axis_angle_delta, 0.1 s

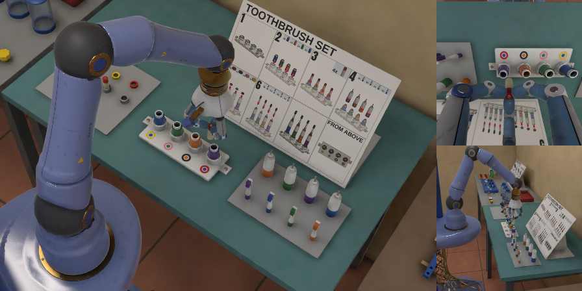R 451 -67 977, -1 1 -100, 50 86 0, 9, tips 0 -13 131, 11 6 132, -10 6 132. Base. Camera -285 -560 2186, 48 31 -82, 58 -81 4

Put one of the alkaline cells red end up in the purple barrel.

position: -0.1 -1.3 -1.2; rotation: -1.00 -0.03 -0.10 0.4; gripper: 0.0; thumb: 0.0 0.7 -0.5; index: -1.2 -0.6 -0.9; middle: 1.1 -0.6 -0.8
base: 0.0 0.0 0.0
